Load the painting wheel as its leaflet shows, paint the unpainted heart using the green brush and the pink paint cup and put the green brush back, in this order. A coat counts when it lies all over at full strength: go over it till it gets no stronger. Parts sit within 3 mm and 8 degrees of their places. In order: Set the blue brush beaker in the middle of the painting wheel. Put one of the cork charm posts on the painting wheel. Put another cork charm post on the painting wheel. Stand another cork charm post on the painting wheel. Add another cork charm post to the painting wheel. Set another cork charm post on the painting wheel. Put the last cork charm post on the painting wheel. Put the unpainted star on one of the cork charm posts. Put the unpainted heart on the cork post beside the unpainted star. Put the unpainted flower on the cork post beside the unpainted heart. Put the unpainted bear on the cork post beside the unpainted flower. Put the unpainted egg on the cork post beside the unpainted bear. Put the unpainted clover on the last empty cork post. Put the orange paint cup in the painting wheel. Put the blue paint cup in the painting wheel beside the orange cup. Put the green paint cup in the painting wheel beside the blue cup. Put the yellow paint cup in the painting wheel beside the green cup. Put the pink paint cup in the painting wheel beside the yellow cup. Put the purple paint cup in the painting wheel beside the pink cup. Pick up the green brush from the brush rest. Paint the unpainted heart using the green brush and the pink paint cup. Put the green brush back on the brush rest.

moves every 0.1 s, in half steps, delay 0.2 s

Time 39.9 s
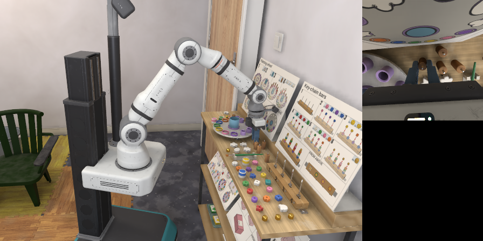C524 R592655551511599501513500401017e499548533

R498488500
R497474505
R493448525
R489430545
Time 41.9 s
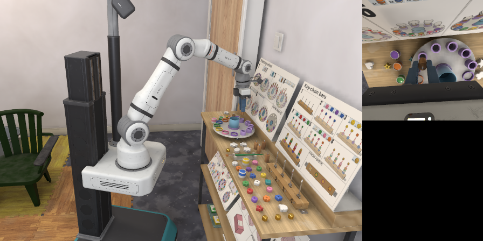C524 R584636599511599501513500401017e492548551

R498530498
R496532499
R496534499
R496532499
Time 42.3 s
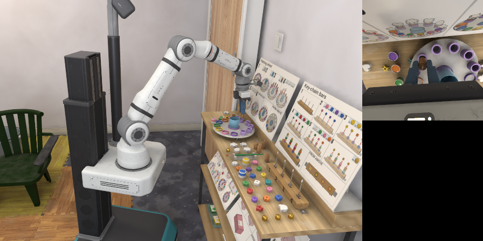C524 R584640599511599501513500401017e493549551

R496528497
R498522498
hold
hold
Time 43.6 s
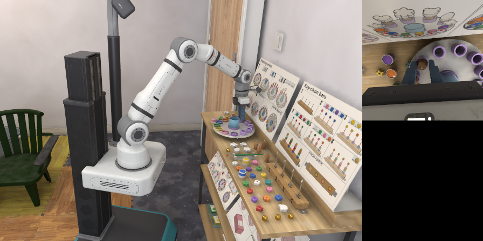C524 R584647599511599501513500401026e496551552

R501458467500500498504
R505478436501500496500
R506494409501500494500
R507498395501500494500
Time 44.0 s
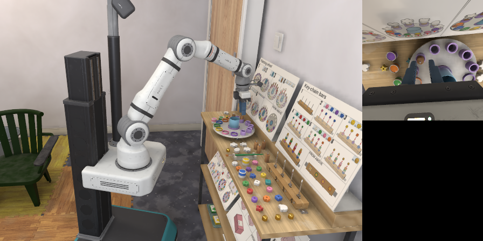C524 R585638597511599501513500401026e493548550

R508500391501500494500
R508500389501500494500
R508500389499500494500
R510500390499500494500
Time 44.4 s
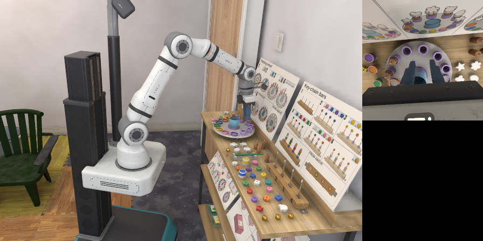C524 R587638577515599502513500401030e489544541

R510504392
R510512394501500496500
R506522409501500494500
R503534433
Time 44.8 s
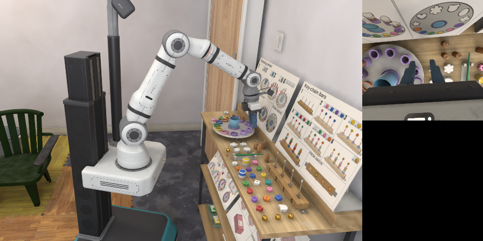C524 R589638555519598502514500401030e487542533

R499530463
R499516484
hold
hold
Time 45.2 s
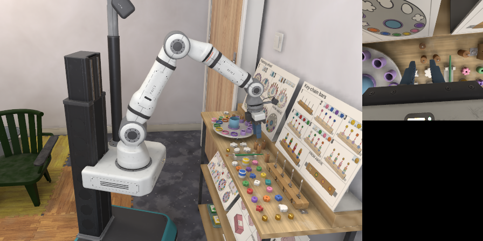C524 R591644540521598503514500401030e488542528

hold
R496510499500500498497
R496520497
R498534498500500500500
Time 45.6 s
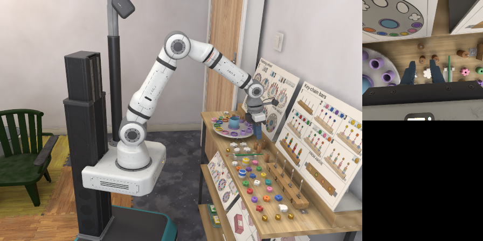C524 R591644540521598503513500401030e489542528

R498540498
R498542498
R496536497500500500487
R496524497
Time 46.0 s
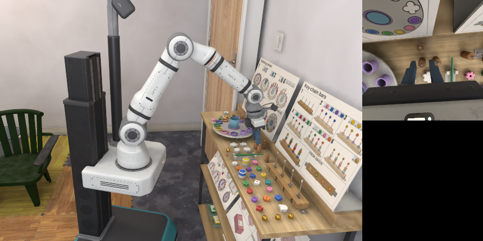C524 R591651540521598502513500401027e491544528

R496512499
R496508499
hold
hold
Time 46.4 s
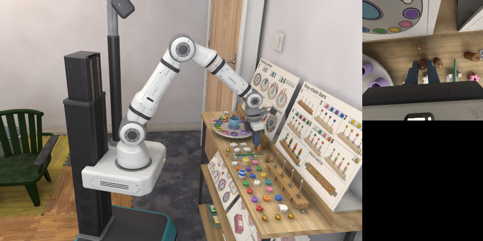C524 R591654540522598502513499401017e494545528

R496492499
R498474502
R500438512
R496416528
R497416555
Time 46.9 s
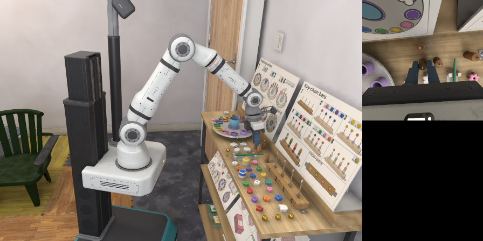C524 R591653540521598502513499401017e492544528

R497434575
R499460594
R500482602
R498498608
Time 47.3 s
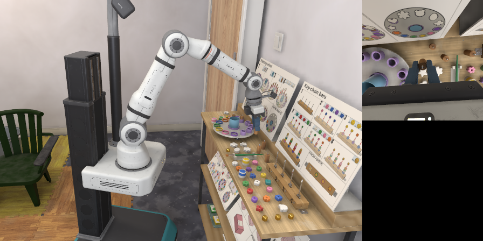C524 R591637550521598502513499401017e486541531

R498500608
R498500608
R500500600
R498500577
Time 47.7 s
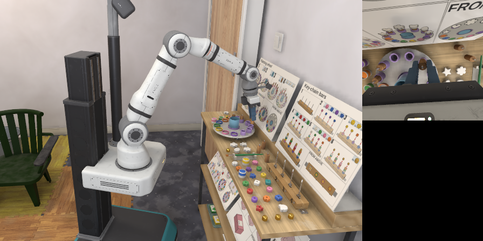C524 R591635572521598502513499401017e488543539

R498500551
R498500522
R497500505
hold
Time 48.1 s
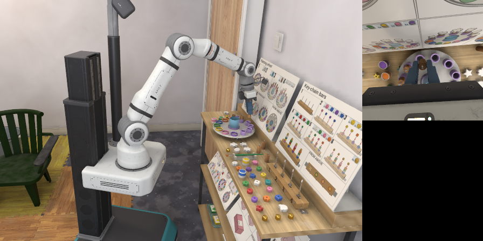C524 R591635589521598502513499401017e491546546

hold
R496510497
R496520499
R496530499
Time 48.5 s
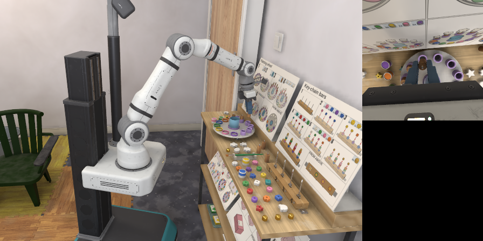C524 R591635590521598503513500401017e492546546

R498534500
R498534498
R496532497
R496526497
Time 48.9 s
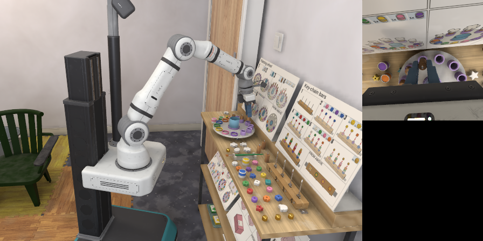C524 R591640590521598502513500401017e493547547

R496522497
R496512497
hold
hold
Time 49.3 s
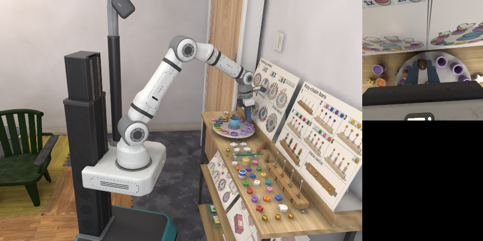C524 R591646590521598503513500401017e495549548

R496500497500500500510
R496500497500500500509
hold
R498500500
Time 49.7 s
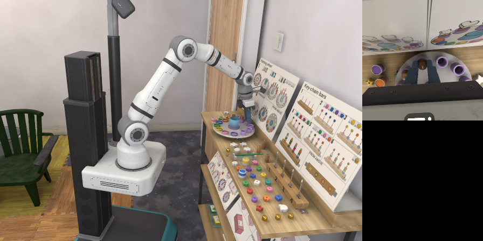C524 R591647590521598503513500401023e495549548

R498498500
R498484500
R496466497
R498456489
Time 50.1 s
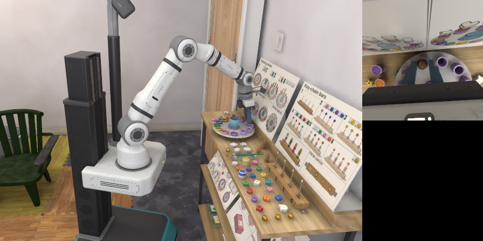C524 R591646590521598503513500401026e495549548

R501458476500500498504
R507474444501500496500
R511490415501500494500
R515498395501500494500
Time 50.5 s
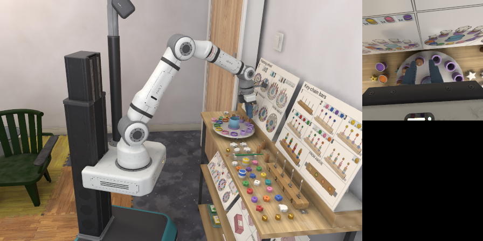C524 R592638587522598503513500401027e492547546

R516500393501500494500
R516500391500500492500
R516502391500500492500
R516508393501500494500
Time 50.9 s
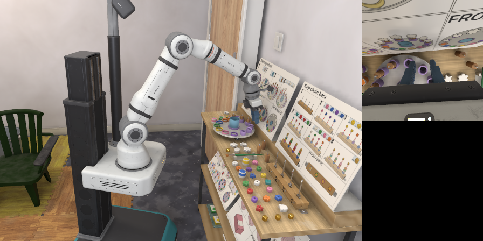C524 R596638567526597504513500401030e490544538

R515516399501500494500
R510528420
R507532448499500496500
R501524474
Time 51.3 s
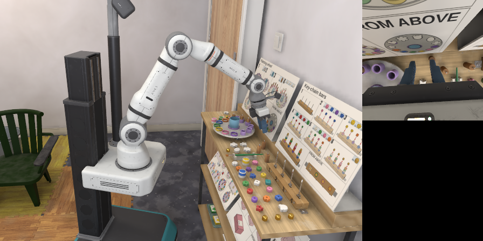C524 R599640546530595504513500401030e490543530

R498510489
hold
hold
hold
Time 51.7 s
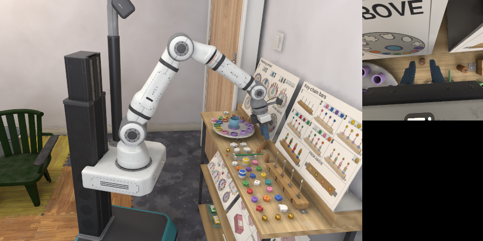C524 R600644541531595503513499401030e492544528

hold
R498502500
R498504500
R498512498
R496518497
R496528497
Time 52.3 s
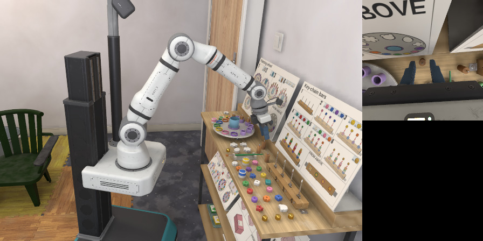C524 R600645541531595503513499401030e492544528

R496536497
R498538498
R498534498502500500483
R496522499
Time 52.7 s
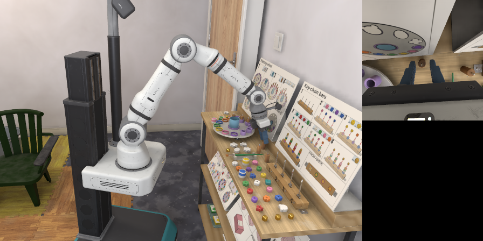C524 R600651541531595503513499401030e494545529

R496510497
hold
R496502497
hold
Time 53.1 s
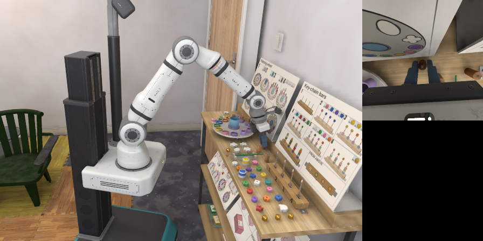C524 R600655541531595504513500401018e497547529

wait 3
R498488500
R498470498
R498436498
R496414499
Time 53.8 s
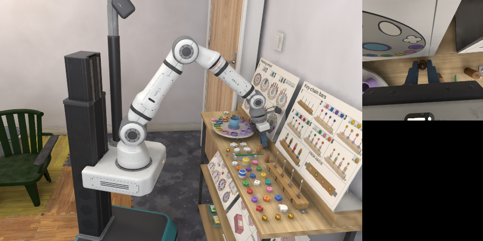C524 R600653541531595504513500401017e497547529

R494406509
R491418523
R487448553
R481478582
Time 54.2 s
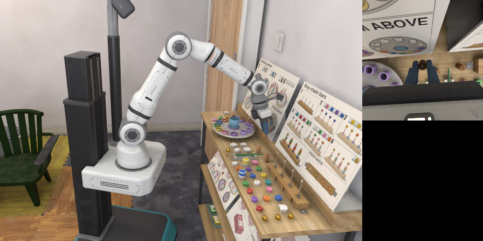C524 R600637543531595504513500401017e490543528

R478496600
R477500601
R477500601
R478504596
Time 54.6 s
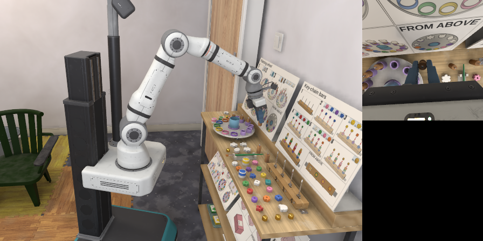C524 R597632560531595504513499401017e486541533

R483512574
R488518547
R494514521
R495506505
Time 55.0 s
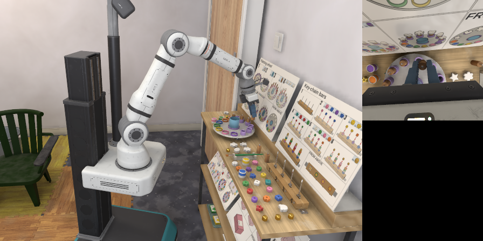C524 R593633577531595504513500401017e486542539

hold
hold
R498510500
R498522500
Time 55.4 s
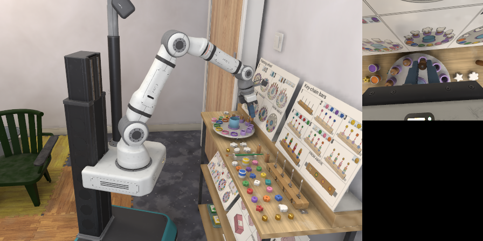C524 R593635579531595504513500401017e486543541

R498532500
R498534500
R498534498
R496532497
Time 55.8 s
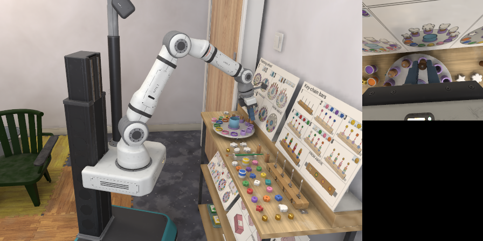C524 R593640579531595504513500401017e488544541

R496526497
R496522497
hold
hold
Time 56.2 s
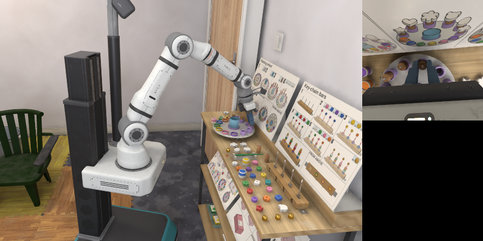C524 R593646579531595504513500401017e490545542

hold
R498502498498500500510
R498502498498500500509
hold
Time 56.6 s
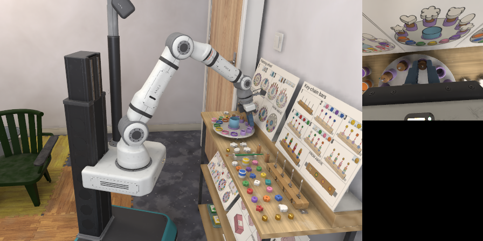C524 R593647579531595504513500401017e491545542

hold
R496498499
R496484497
R496468497
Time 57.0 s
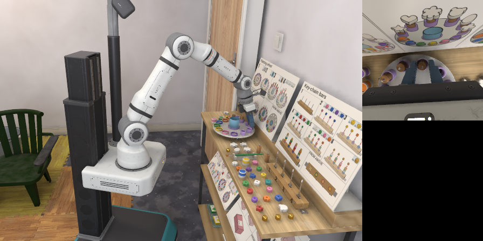C524 R593647579531595503513499401026e491545543

R498454491502500500500
R496454481502500502504
R498470451498500508500
R496488420497500514500
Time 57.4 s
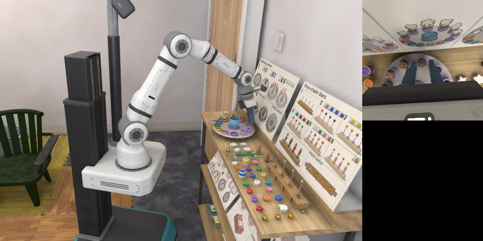C524 R593640579531595504513500401026e489544542

R497500397498500520500
R496500391498500520500
R496500391498500520500
R494502391498500520500
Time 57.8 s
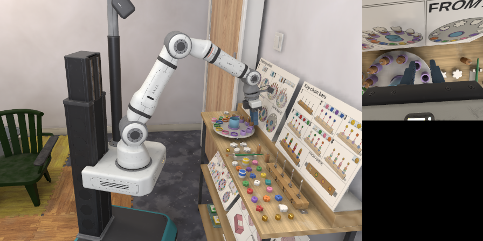C524 R593638562520598502513500401030e489543536

R496508391498500520500
R497518397496500518500
R496530422497500514500
R494534450498500510500
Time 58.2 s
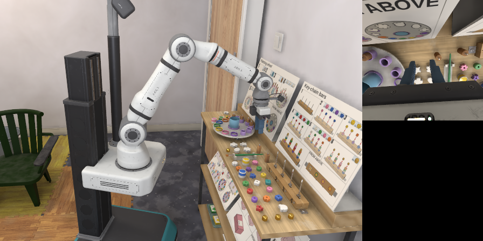C524 R592639540506600501513500401030e493545529

R497524475
hold
hold
hold
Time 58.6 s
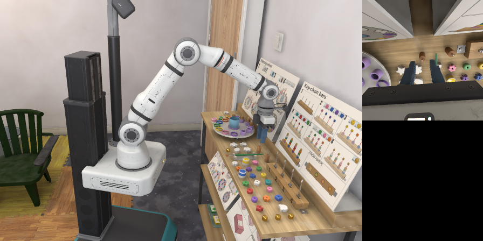C524 R592644531501600500513500401030e498548526

hold
R495510497
R495520497
R495534497
R494540499
